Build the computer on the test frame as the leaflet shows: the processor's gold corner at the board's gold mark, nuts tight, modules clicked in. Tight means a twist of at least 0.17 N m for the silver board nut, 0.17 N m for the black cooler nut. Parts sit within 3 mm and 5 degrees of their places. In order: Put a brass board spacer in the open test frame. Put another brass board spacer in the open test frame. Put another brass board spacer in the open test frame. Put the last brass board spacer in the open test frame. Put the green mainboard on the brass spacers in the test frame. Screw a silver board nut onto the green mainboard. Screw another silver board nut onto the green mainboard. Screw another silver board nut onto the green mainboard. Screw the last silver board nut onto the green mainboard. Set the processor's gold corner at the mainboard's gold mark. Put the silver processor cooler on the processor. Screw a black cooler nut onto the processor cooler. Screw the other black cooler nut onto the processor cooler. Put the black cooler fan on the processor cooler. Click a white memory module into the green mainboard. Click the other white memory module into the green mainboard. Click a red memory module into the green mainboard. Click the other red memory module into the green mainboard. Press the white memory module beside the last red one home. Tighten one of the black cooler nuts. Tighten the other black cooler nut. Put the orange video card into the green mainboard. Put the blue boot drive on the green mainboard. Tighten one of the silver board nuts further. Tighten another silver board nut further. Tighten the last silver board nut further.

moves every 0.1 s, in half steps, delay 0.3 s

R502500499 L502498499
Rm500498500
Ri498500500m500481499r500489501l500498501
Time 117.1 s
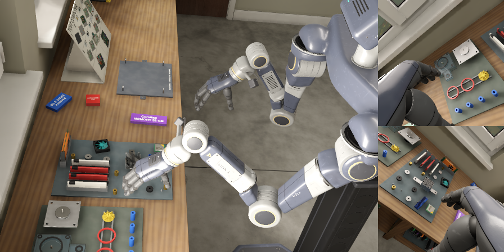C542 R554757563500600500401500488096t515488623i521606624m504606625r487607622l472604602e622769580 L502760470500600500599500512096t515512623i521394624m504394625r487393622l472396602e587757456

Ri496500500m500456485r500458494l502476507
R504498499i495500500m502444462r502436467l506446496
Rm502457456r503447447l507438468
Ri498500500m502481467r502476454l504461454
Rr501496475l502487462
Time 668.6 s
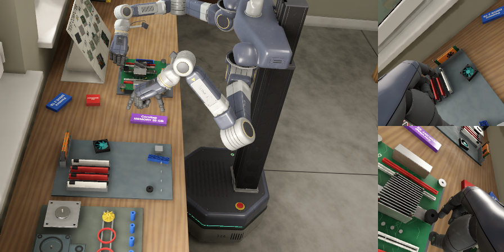C542 R460812688501600500496500400014t516527625i515568626m507543574r490540566l479539560e517766761 L494765562500600499600500504072t515513623i515394623m506457574r490460566l479461559e574764538

R531498549t514510500e535508534
R462498544t505505499e499502498
R419500516t501501500e462494461
R431502476t499500500i499499499e455492451
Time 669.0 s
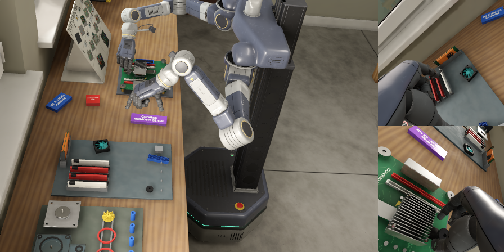C542 R471812689499600500496500400016t514524625i515567626m507543574r490540566l479539560e525767769 L494764562499600499600501504072t515513623i515394623m506457574r490460566l479461559e574764538

R479502451i499493498e468492463
R543498457i500499499e501500502
R585496487e532506537
R571498527e542510544
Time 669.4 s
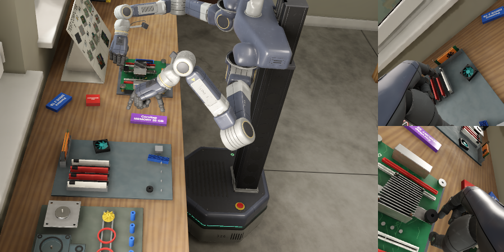C542 R460812688501600500496500400014t516526625i515568626m507543574r490540566l479539560e517766761 L494765562500600499600500504072t515513623i515394623m506457574r490460566l479461559e574764538

R531498549t515509500e531504532
R462498544t505505499
R419500516t501501500
R431502476t499500500
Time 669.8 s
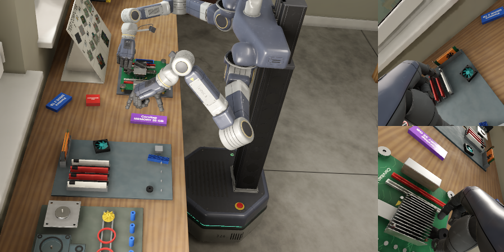C542 R471812689499600500496500400016t513524625i515567625m507543574r490540566l479539560e525767769 L494764562499600499600501504072t515513623i515394623m506457574r490460566l479461559e574764538

R479502451i499493499e468492463
R545498456i500498500e502496503
R584496485e532506537
R571498527e543510546
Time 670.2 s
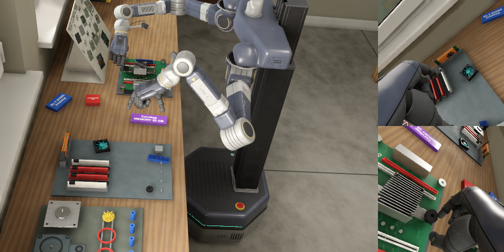C542 R460812688501600500496500400014t516527624i515568625m507543574r490540566l479539560e517766761 L494765562500600499600500504072t515513623i515394623m506457574r490460566l479461559e574764538

R533498550t515509500e531506532
R462500544t505505500e499500498
R419500516t501501500e461494459
R431502476t499500500i499499500e455492451
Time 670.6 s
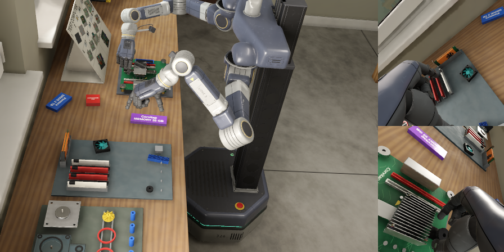C542 R471812689499600500496500400016t513524624i515567625m507543574r490540566l479539560e525767769 L494764562499600499600501504072t515513623i515394623m506457574r490460566l479461559e574764538

R479502451i499494499e468494463
R543498457e501500502
R585496487e532506537
R571498527e543510546
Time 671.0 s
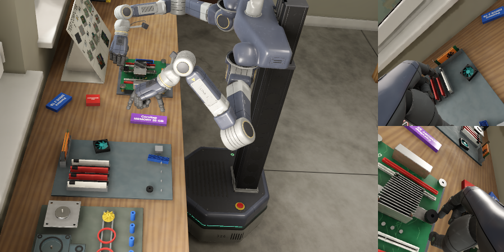C542 R460813688501600500496500400014t516527624i515568626m507543574r490540566l479539560e517766761 L494765562500600499600500504072t515513623i515394623m506457574r490460566l479461559e574764538

R531498549t515509501e535510534
R462500544e499500498
R419502516t501501500e462492461
R431502476t499500500
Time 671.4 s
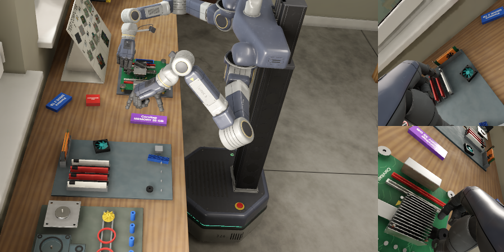C542 R471812689499600500496500400016t513524624i515567625m507543574r490540566l479539560e525767769 L494764562499600499600501504072t515513623i515394623m506457574r490460566l479461559e574764538

R479502451i500494499
R544496458
R581496484e528500534
R547498512
